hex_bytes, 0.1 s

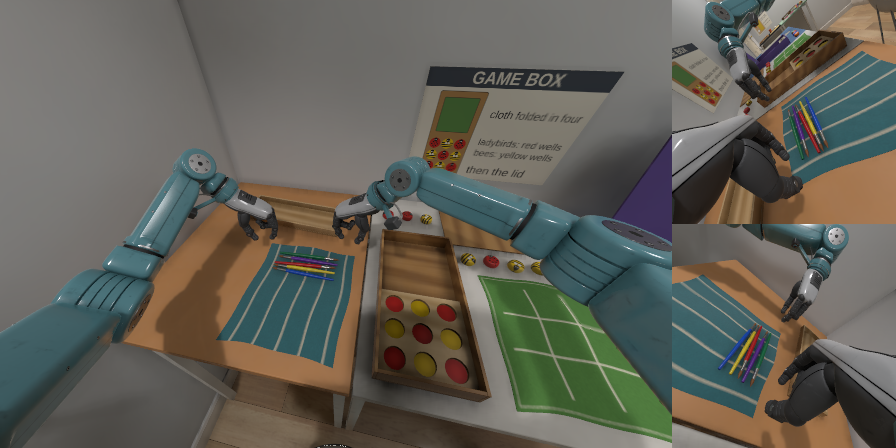R 34 415 402, 0 100 0, -91 0 41, 16, tips 15 25 124, 16 68 126, 6 43 74. L -193 428 420, 0 100 0, -100 0 -8, 16, tips 15 -25 124, 16 -68 125, 6 -44 74. Base. Head 5 43. Camera 498, 0 68 74, 100 0 0

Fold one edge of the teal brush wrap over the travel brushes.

80382983D7FA7F8756D558008008008008008008008008007B77AB81B8028028B6D5B800800800800800800800800800800800800800800
